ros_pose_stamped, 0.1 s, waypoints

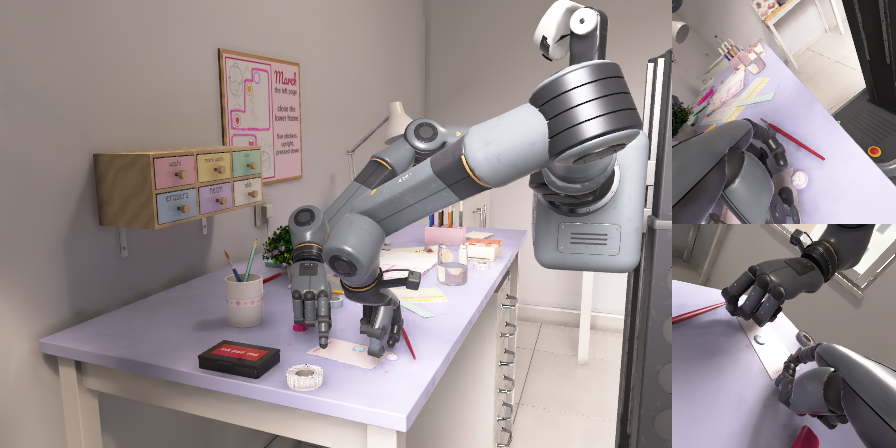R 497 233 1, -5 14 -99, -30 94 15, 0, tips 35 77 95, 30 110 120, 6 40 65, -13 38 59. L 360 292 8, 0 1 -100, 2 100 1, 12, tips 17 -27 108, 26 -66 109, 6 -44 75, -13 -40 67. Base. Camera 156 1147 376, 31 -94 -17, -95 -31 -2
right_pose: {position: {x: 0.4969, y: 0.2332, z: 0.0006}, orientation: {x: 0.155, y: -0.985, z: -0.074, w: 0.014}}
right_gripper: {position: 0.0000}
right_thumb: {thumb_x: 0.0350, thumb_y: 0.0771, thumb_z: 0.0947}
right_index: {index_x: 0.0296, index_y: 0.1103, index_z: 0.1204}
right_middle: {middle_x: 0.0056, middle_y: 0.0399, middle_z: 0.0647}
right_ring: {ring_x: -0.0130, ring_y: 0.0378, ring_z: 0.0593}
left_pose: {position: {x: 0.3603, y: 0.2916, z: 0.0084}, orientation: {x: 0.012, y: 1.000, z: 0.003, w: 0.000}}
left_gripper: {position: 0.0115}
left_thumb: {thumb_x: 0.0173, thumb_y: -0.0268, thumb_z: 0.1075}
left_index: {index_x: 0.0257, index_y: -0.0656, index_z: 0.1087}
left_middle: {middle_x: 0.0056, middle_y: -0.0440, middle_z: 0.0754}
left_ring: {ring_x: -0.0131, ring_y: -0.0401, ring_z: 0.0672}
base: {forward: 0.0000, left: 0.0000, turn_left: 0.000}

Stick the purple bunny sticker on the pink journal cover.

right_pose: {position: {x: 0.4971, y: 0.2321, z: -0.0033}, orientation: {x: 0.156, y: -0.985, z: -0.066, w: 0.012}}
right_thumb: {thumb_x: 0.0350, thumb_y: 0.0772, thumb_z: 0.0948}
right_index: {index_x: 0.0286, index_y: 0.1040, index_z: 0.1230}
right_middle: {middle_x: 0.0056, middle_y: 0.0400, middle_z: 0.0646}
right_ring: {ring_x: -0.0128, ring_y: 0.0379, ring_z: 0.0592}
left_pose: {position: {x: 0.3608, y: 0.2918, z: 0.0078}, orientation: {x: 0.007, y: 1.000, z: 0.003, w: 0.001}}
left_gripper: {position: 0.0153}
left_thumb: {thumb_x: 0.0173, thumb_y: -0.0243, thumb_z: 0.1076}
left_index: {index_x: 0.0265, index_y: -0.0683, index_z: 0.1087}
left_middle: {middle_x: 0.0056, middle_y: -0.0440, middle_z: 0.0755}
left_ring: {ring_x: -0.0131, ring_y: -0.0401, ring_z: 0.0673}
base: {forward: 0.0002, left: 0.0000, turn_left: 0.000}
